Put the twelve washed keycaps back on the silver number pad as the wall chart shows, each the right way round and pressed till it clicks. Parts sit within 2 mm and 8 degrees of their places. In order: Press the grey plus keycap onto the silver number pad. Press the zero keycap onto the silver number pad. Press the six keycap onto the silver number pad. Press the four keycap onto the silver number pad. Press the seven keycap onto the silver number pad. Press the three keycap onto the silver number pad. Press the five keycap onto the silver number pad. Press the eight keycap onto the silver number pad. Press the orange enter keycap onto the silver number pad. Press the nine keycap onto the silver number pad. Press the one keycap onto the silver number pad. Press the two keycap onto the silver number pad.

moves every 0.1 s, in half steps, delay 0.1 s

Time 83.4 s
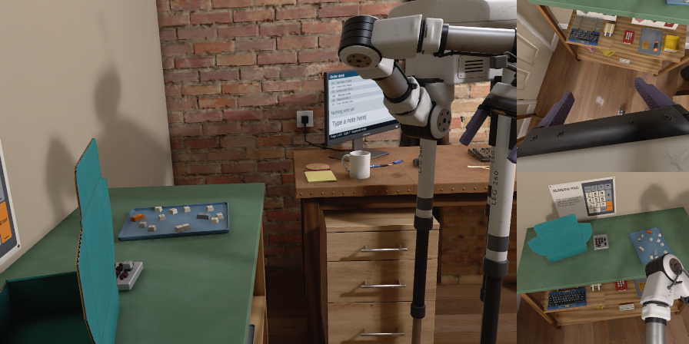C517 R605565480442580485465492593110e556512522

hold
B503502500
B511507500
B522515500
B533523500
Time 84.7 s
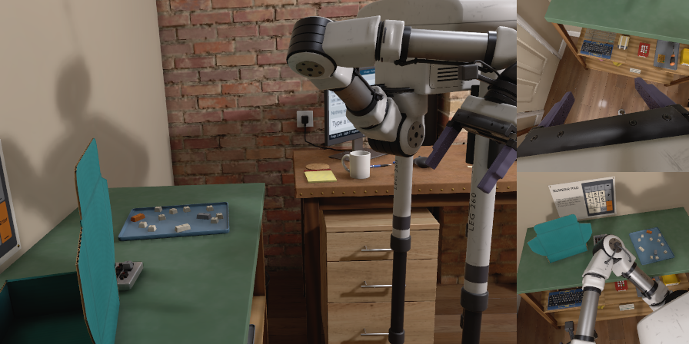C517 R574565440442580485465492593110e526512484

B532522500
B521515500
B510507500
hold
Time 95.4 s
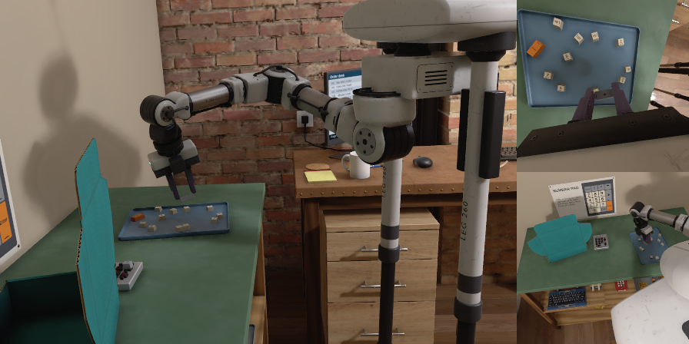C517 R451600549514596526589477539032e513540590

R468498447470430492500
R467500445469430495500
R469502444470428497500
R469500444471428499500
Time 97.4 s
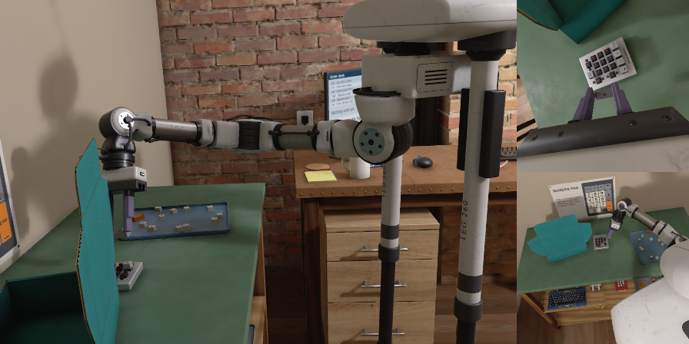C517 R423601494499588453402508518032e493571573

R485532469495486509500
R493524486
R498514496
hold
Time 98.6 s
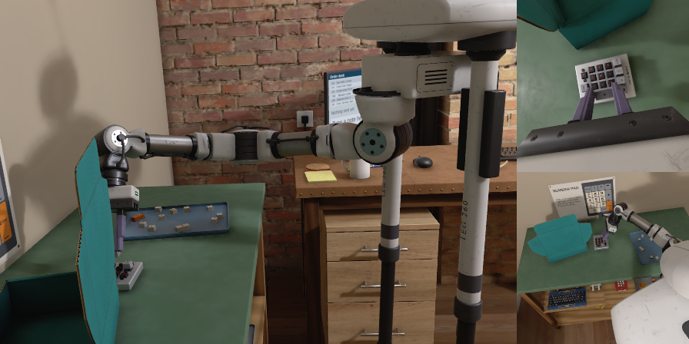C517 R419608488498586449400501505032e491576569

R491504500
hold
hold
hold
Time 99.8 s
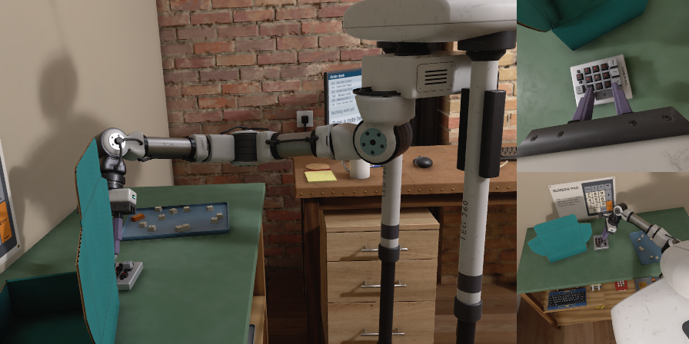C517 R417610487497586449400500505032e490577568

R500510500
R500506500
R500504500
R500504500500500500510
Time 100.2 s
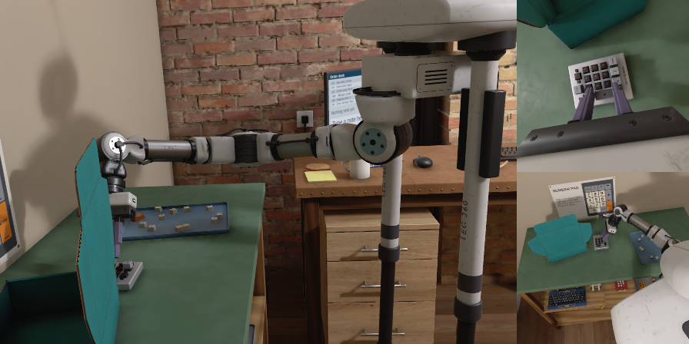C517 R417611487497586449400500505032e491578568

R500502500500500500506
hold
hold
hold
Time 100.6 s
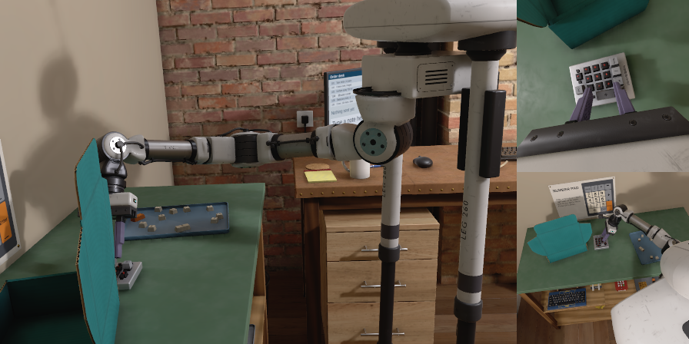C517 R417611487497586449400500505038e491578568

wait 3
R498498501
R498494501
R500492500
hold
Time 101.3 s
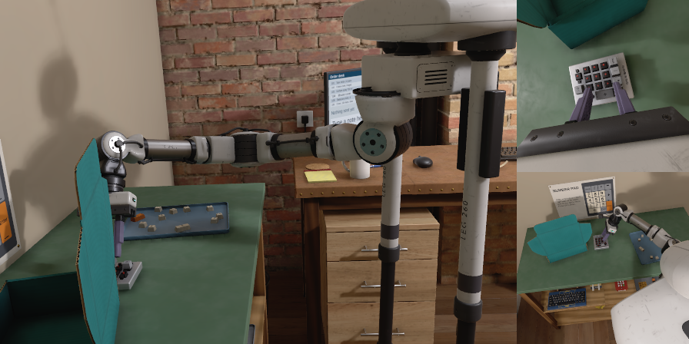C517 R417611487497586449400500505038e491577568

hold
hold
R498500501500500500462
hold
R500500500
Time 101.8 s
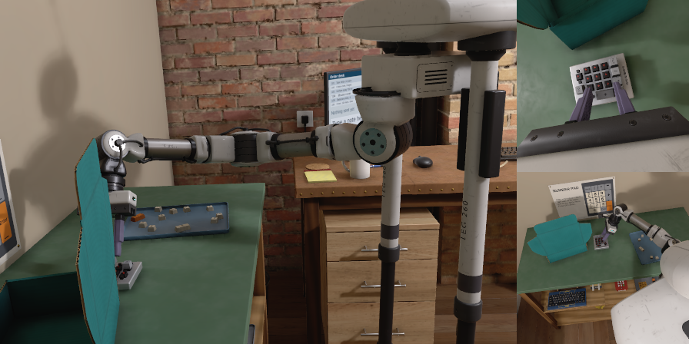C517 R417610487497586449400500505038e491577568

hold
hold
hold
hold
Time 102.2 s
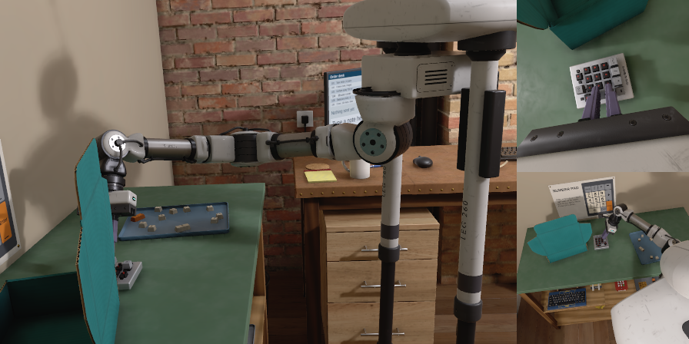C517 R417610487497586449400500505004e491577568

hold
R500504500
R500508500
R500514500
R501516497
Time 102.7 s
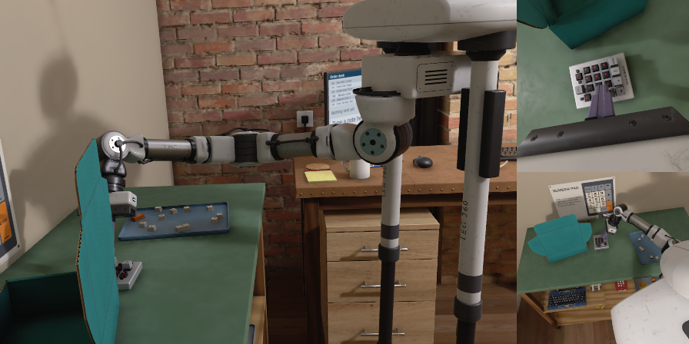C517 R417611487497586449400500505000e491577568

R501518497
hold
hold
hold
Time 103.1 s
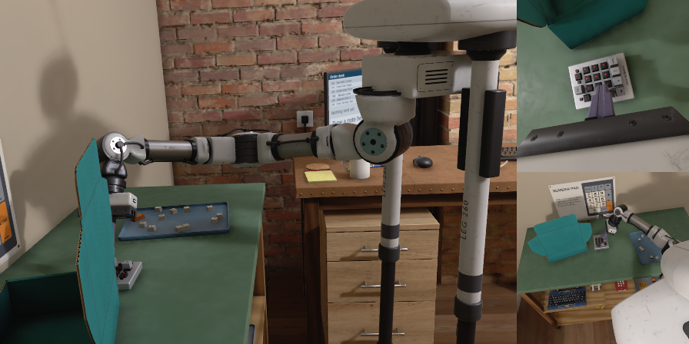C517 R417611487496586449400499506000e491578568

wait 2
R500508500
R500500500
R501488502
R503474505
R514454524500508500500e510488522
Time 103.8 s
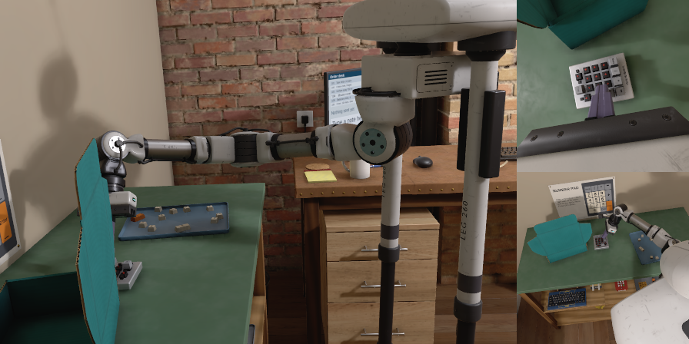C517 R417610488497586449400500505000e491577568

R528446549501520502522
R543452581502538504500
R555466607503554505500
R562480621501564506500
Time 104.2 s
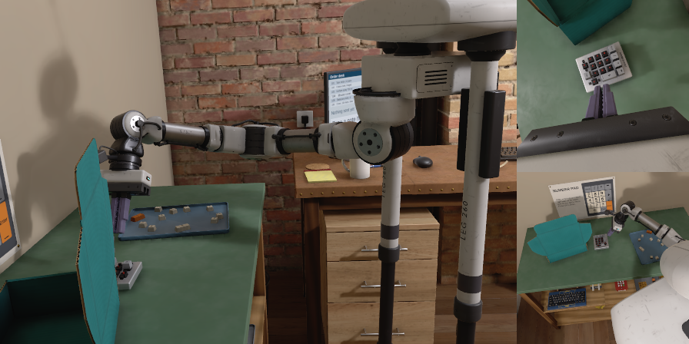C517 R424601499486586451403498523011e497575578

R566492624496568506500
R568502625490566507500
R568512623486564509500
R561526615485560510500e648564554
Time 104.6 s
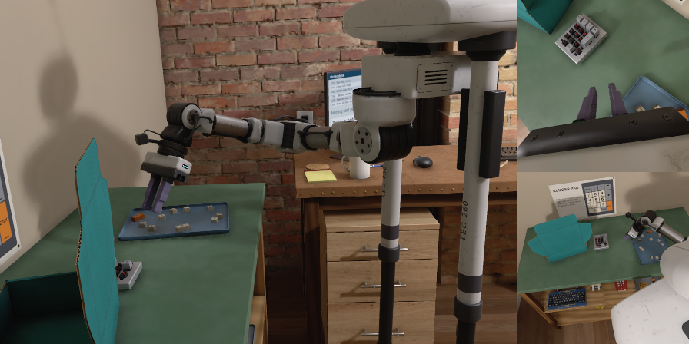C517 R437599524461583460424495565022e522577599

R554540598483552510500
R537554569486536509500
R522560541491520504500
R510550515496508502500
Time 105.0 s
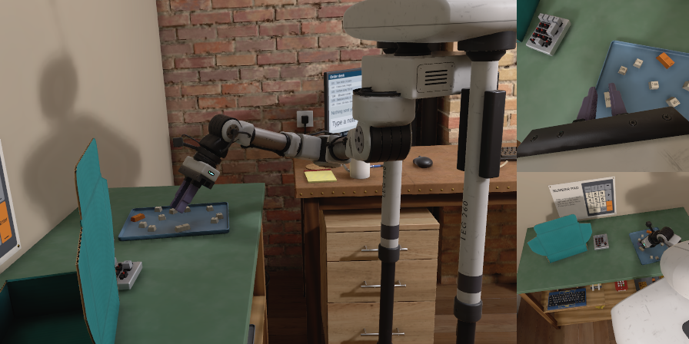C517 R447607541444575467448499585022e550591607

R503534505
R501516502502500499500
hold
hold
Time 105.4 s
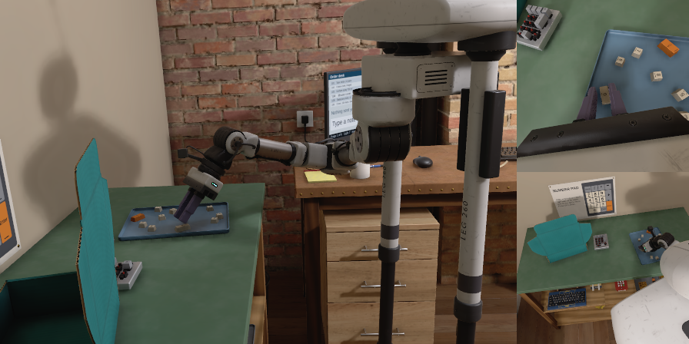C517 R448613543443575467450500587022e555597606

hold
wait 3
R499506498
R498512496499502498500
R498514496
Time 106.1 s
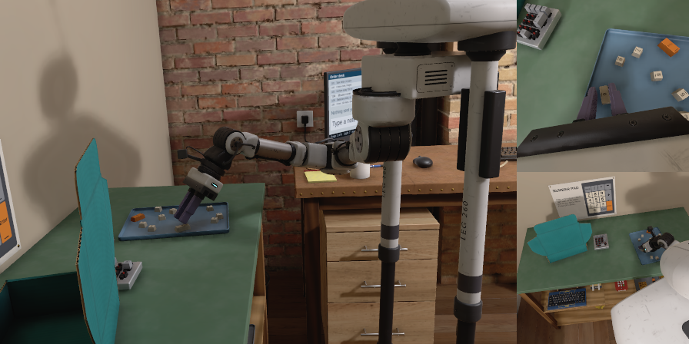C517 R448614542443575467450500587022e554596606

R499514498
R500510500
R501508502
hold
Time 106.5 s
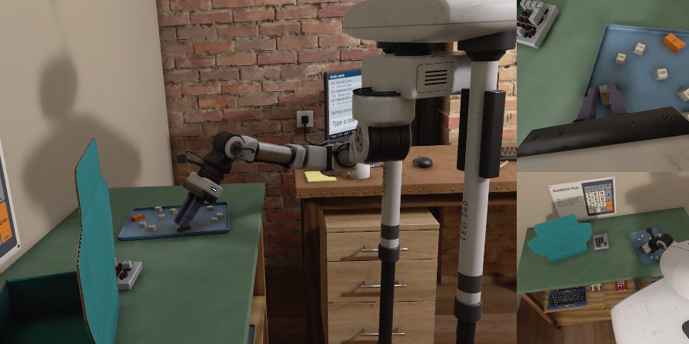C517 R448616542443576467451500587022e554598605

hold
hold
R500500500500500500478
hold
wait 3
